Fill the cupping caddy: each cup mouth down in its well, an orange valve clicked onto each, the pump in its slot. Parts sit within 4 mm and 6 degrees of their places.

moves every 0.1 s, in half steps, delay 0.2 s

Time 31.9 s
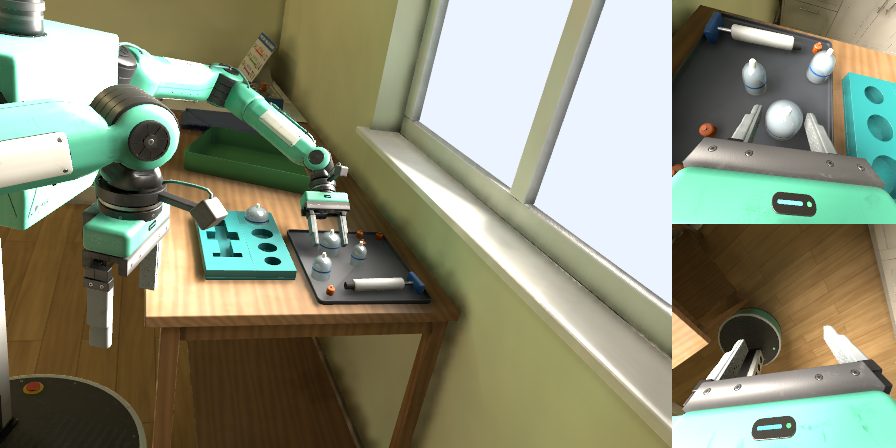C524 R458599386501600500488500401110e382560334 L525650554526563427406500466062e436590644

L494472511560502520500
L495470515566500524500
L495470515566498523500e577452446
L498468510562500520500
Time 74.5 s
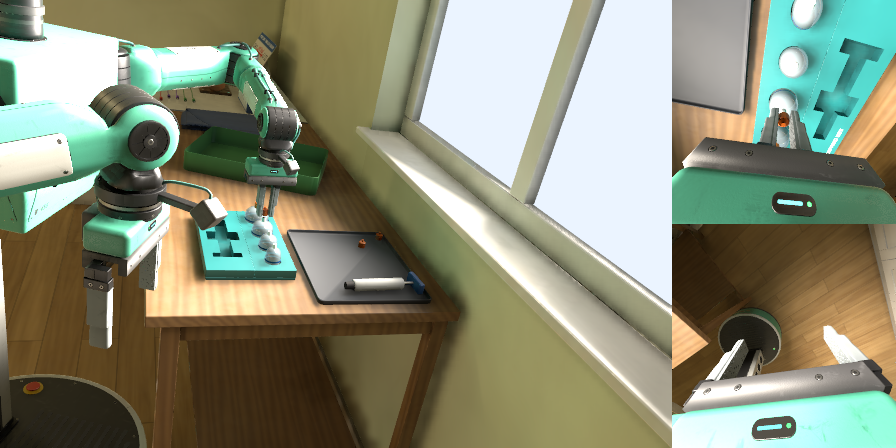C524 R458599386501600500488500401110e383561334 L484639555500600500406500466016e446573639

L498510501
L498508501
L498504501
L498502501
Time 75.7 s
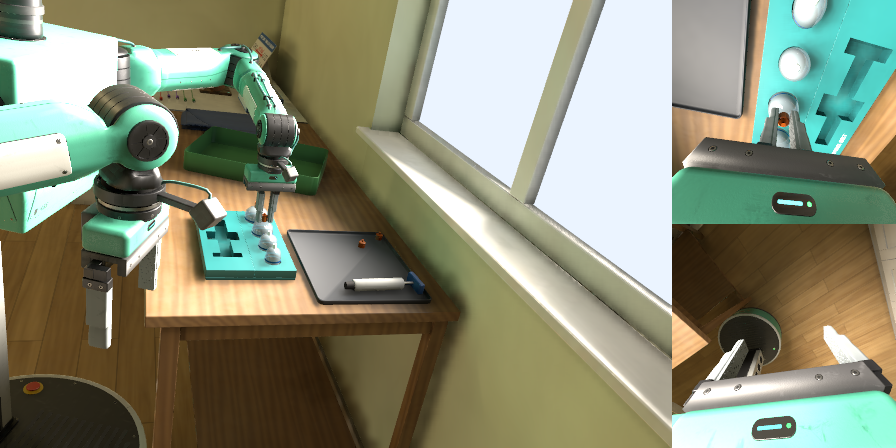C524 R458599386501600500488500401110e383561334 L484642554500600500406500466016e447574638

L497522503
hold
hold
L497510503
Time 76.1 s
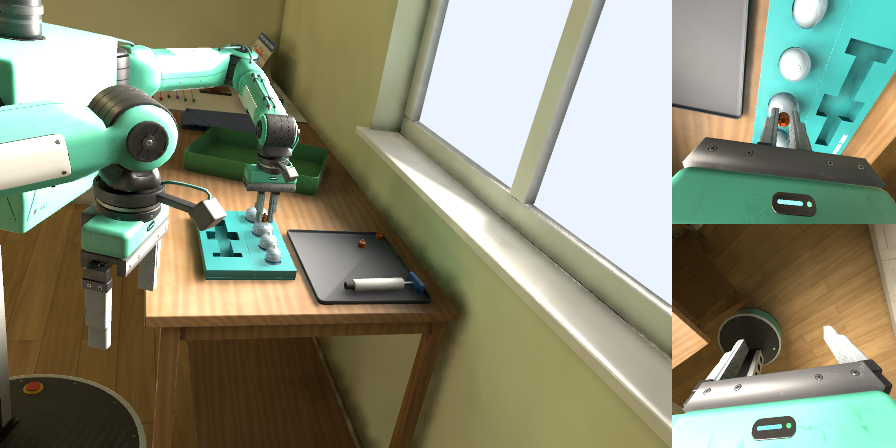C524 R457600386501600500488500401110e383561334 L484643554500600500406501466016e447574638

L497502503
L496500502
L496500502500500500510
hold
hold
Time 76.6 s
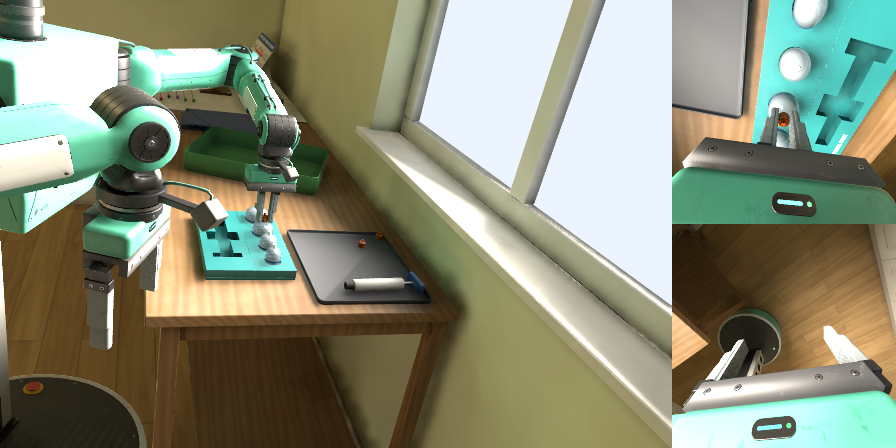C524 R458600386500600500488500401110e383561334 L484643554500600500406500466016e447575638

hold
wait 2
L498480501
L499464503
L505464502
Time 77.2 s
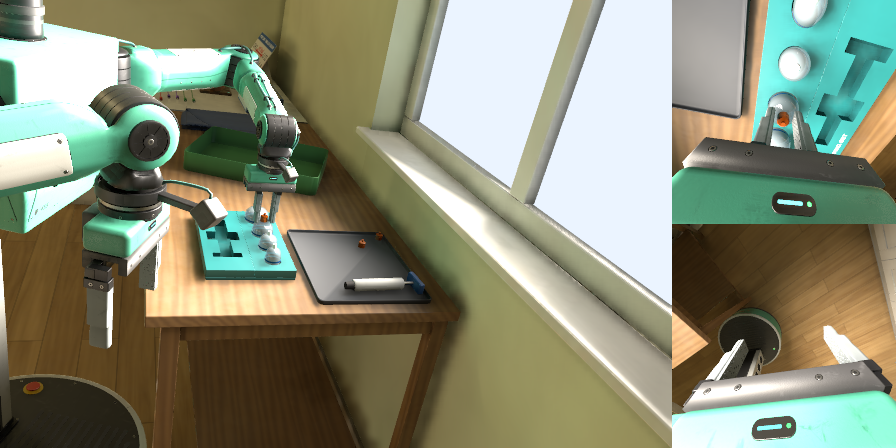C524 R458599386501600500488500401110e383561334 L484643555500600500406500466026e447575639

L515472505500500500507
L539484510e507488497
L563494515e514490492
L587500522e524496484
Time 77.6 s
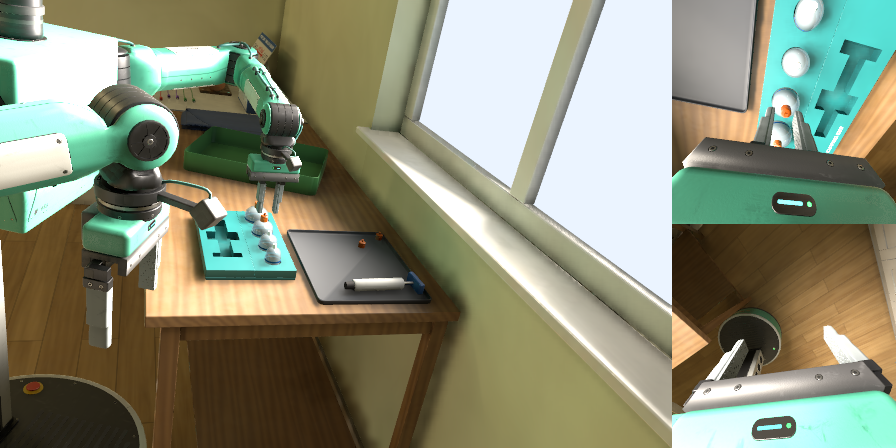C524 R458599386501600500488500401110e383561334 L485636555500600500406500466033e446573639

L606500525e533502475
L614500529e539498469
L614500529
L614502529
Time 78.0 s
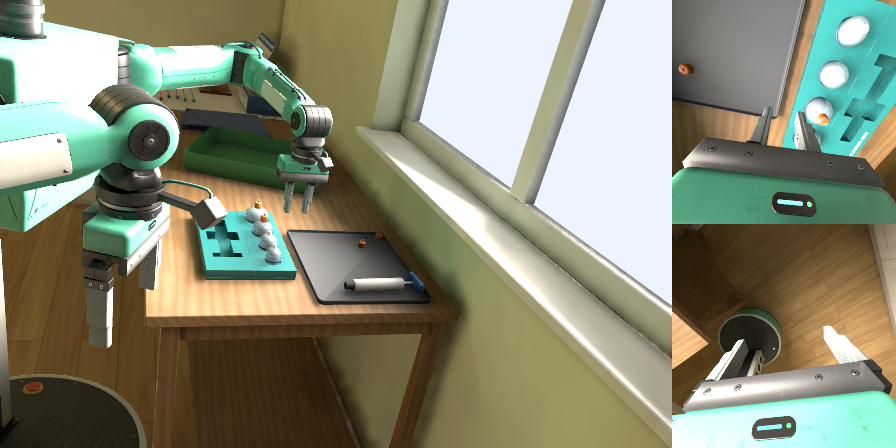C524 R458599386501600500488500401110e383561334 L501635559499600500406499466033e451571635

L611508528
L601518525
L584524519e539510458
L560532514e532510463
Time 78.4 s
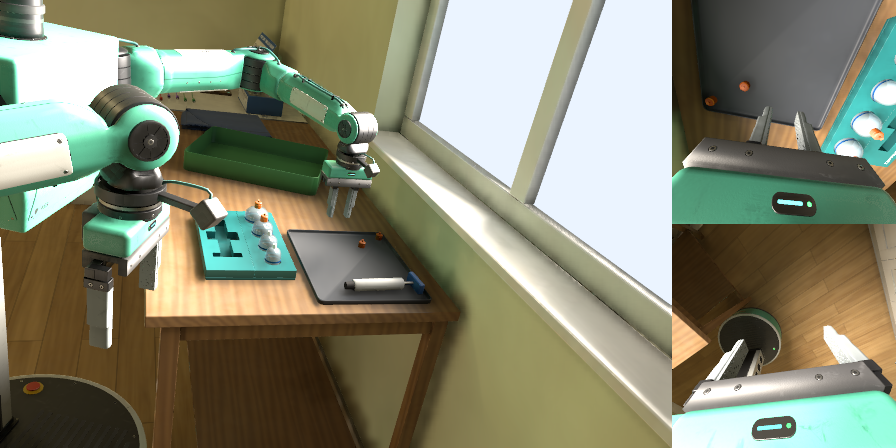C524 R458599386501600500488500401110e383561334 L530636566499600500406499466033e460572627

L539536510
L520532507
L505522502
L498512501
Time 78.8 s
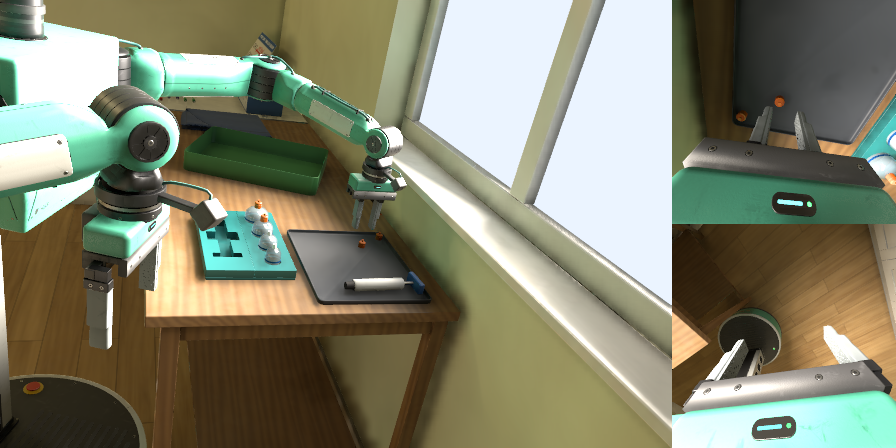C524 R458600386501600500488500401110e383561334 L544643569499600500406499466033e467575619

hold
hold
L498508501
L498520501
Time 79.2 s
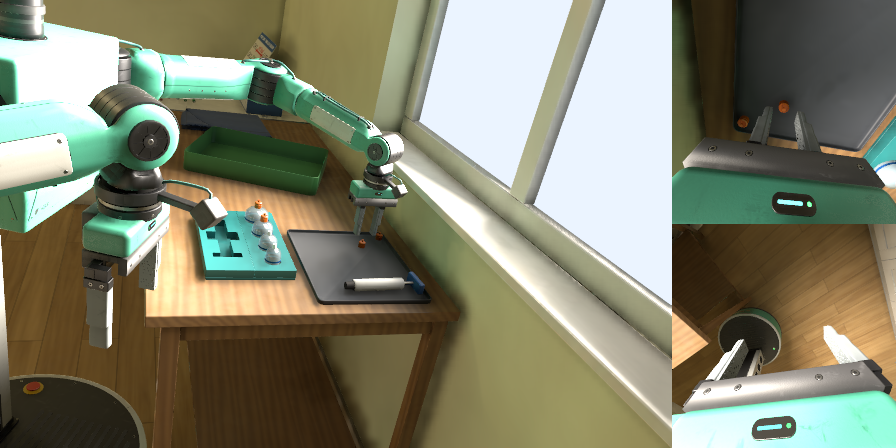C524 R458599386501600500488500401110e383561334 L545646569500600500406500466033e467576619

L498532501
L498536501
L498528501
L498516501
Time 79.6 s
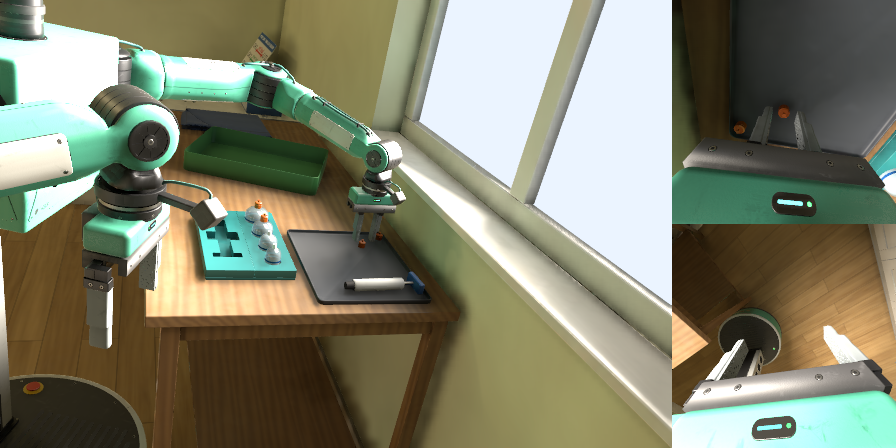C524 R458599386501600500488500401110e383561334 L545651569500600500406500466033e468578618

L497508499
hold
hold
L498498501499500498467
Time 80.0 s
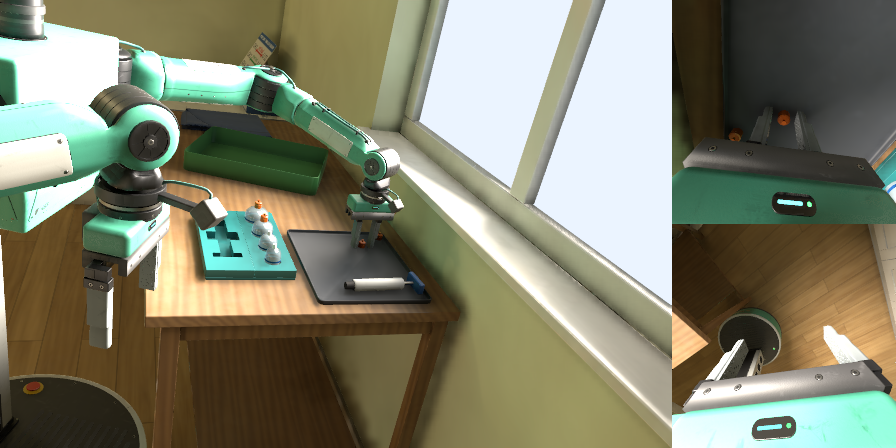C524 R458599386501600500488500401110e383561334 L545655569500600500406500466033e468581618

hold
hold
hold
hold
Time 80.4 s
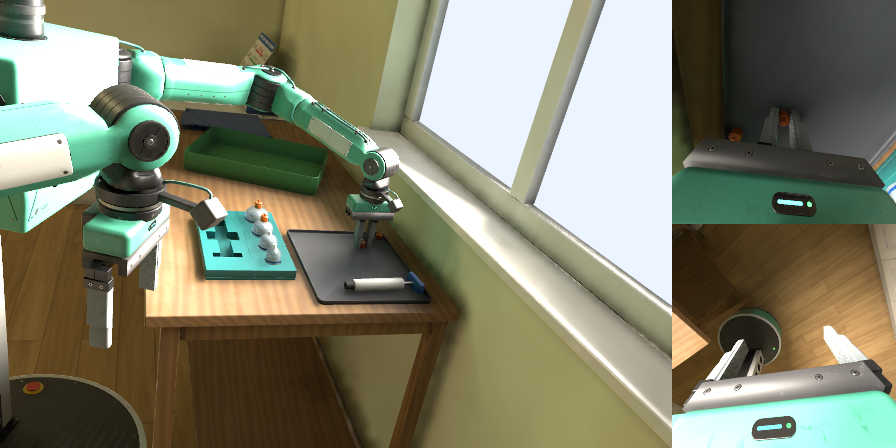C524 R458599386501600500488500401110e383561334 L545655569501600500406501466016e468581618

hold
L498480501
L497460499e502480499
L487442495e498468505
L474432489
L451436477
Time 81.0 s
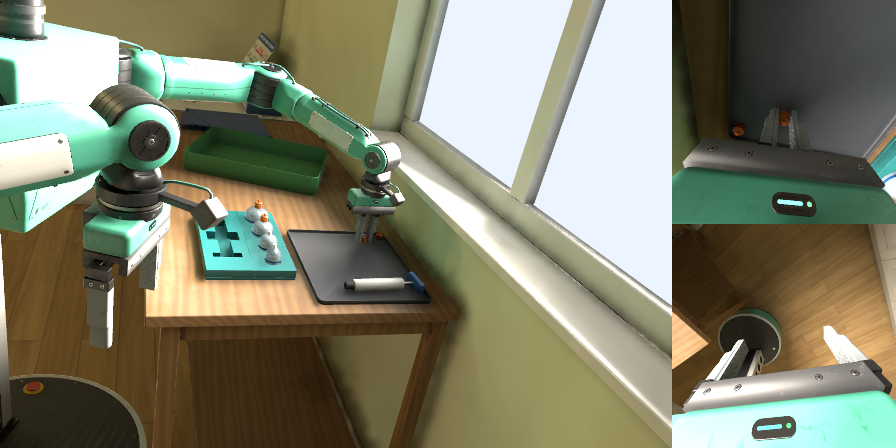C524 R458599386501600500488500401110e383561334 L545650569501600500406501466016e468579618

L432446466
L414462455
L402476447499500503500
L395486444e485490515
